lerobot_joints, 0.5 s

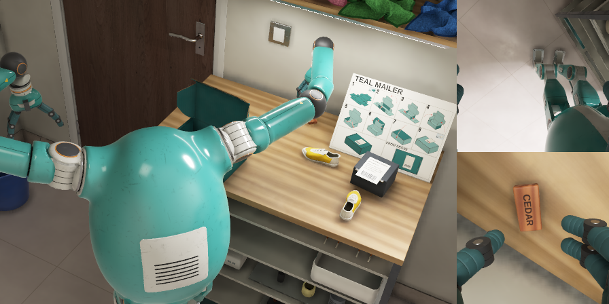R joints 48 84 -21 48 81 -96 -114, 420 -697 977, 7 0 -100, 4 100 0, 52, tips 0 -35 146, 12 34 147, -12 34 146. L joints 98 103 -61 128 -59 92 -35, 315 295 1112, 3 -10 -99, 5 -99 11, 126, tips 0 75 145, 12 -74 147, -12 -74 147. Torso joints 472. Base. Camera -1214 271 2261, 71 -28 -64, -32 -94 6
{"right_j1.pos": 48.1, "right_j2.pos": 84.2, "right_j3.pos": -20.7, "right_j4.pos": 48.2, "right_j5.pos": 80.6, "right_j6.pos": -95.7, "right_j7.pos": -113.6, "right_grip.pos": 41, "right_thumb_x.pos": 0.0, "right_thumb_y.pos": -35.3, "right_thumb_z.pos": 145.6, "right_index_x.pos": 11.5, "right_index_y.pos": 33.9, "right_index_z.pos": 146.8, "right_middle_x.pos": -11.5, "right_middle_y.pos": 34.1, "right_middle_z.pos": 146.4, "left_j1.pos": 98.4, "left_j2.pos": 102.8, "left_j3.pos": -60.7, "left_j4.pos": 128.5, "left_j5.pos": -59.0, "left_j6.pos": 92.2, "left_j7.pos": -34.7, "left_grip.pos": 100, "left_thumb_x.pos": 0.0, "left_thumb_y.pos": 75.2, "left_thumb_z.pos": 145.2, "left_index_x.pos": 11.5, "left_index_y.pos": -74.4, "left_index_z.pos": 146.7, "left_middle_x.pos": -11.5, "left_middle_y.pos": -74.1, "left_middle_z.pos": 146.8, "t1.pos": 472.2, "forward.pos": 0.0, "left.pos": 0.0, "turn_left.pos": 0.0}

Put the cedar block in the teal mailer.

{"right_j1.pos": 45.4, "right_j2.pos": 79.7, "right_j3.pos": -21.1, "right_j4.pos": 43.9, "right_j5.pos": 79.5, "right_j6.pos": -89.7, "right_j7.pos": -119.2, "right_grip.pos": 41, "right_thumb_x.pos": 0.0, "right_thumb_y.pos": -34.8, "right_thumb_z.pos": 145.9, "right_index_x.pos": 11.5, "right_index_y.pos": 33.9, "right_index_z.pos": 146.9, "right_middle_x.pos": -11.5, "right_middle_y.pos": 33.9, "right_middle_z.pos": 147.0, "left_j1.pos": 98.4, "left_j2.pos": 102.9, "left_j3.pos": -60.7, "left_j4.pos": 128.5, "left_j5.pos": -59.0, "left_j6.pos": 92.2, "left_j7.pos": -34.7, "left_grip.pos": 100, "left_thumb_x.pos": 0.0, "left_thumb_y.pos": 75.2, "left_thumb_z.pos": 145.2, "left_index_x.pos": 11.5, "left_index_y.pos": -74.7, "left_index_z.pos": 147.1, "left_middle_x.pos": -11.5, "left_middle_y.pos": -74.0, "left_middle_z.pos": 146.9, "t1.pos": 472.2, "forward.pos": -0.1, "left.pos": 0.1, "turn_left.pos": 0.0}
